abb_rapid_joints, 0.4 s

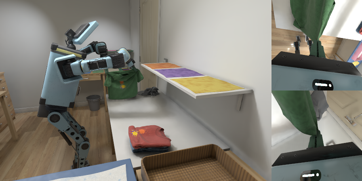R joints 120 32 -93 99 -118 69 -87, 624 -108 301, 66 12 -74, 21 92 33, 2. L joints 131 20 -92 116 104 -69 85, 362 -37 300, 7 -31 -95, -22 -93 28, 2. Torso joints 457. Base. Camera -20 -1428 598, 41 85 -33, 90 -44 -1
T_ROB_R: MoveAbsJ [120.5,32.1,-93.0,99.1,-117.7,69.4,-87.0], vmax, fine, tool0;
T_ROB_R: g_MoveTo 2.4;
T_ROB_L: MoveAbsJ [131.1,19.5,-92.1,116.1,103.7,-68.6,84.7], vmax, fine, tool0;
T_ROB_L: g_MoveTo 2.1;
Set_torso [457.2];
Set_base [0.0,0.0,0.0];

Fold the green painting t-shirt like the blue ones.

T_ROB_R: MoveAbsJ [117.4,39.0,-94.0,103.3,-121.3,65.3,-87.7], vmax, fine, tool0;
T_ROB_R: g_MoveTo 0.0;
T_ROB_L: MoveAbsJ [128.2,12.8,-94.0,112.8,98.6,-65.2,88.9], vmax, fine, tool0;
T_ROB_L: g_MoveTo 3.8;
Set_base [0.0,-0.2,0.0];
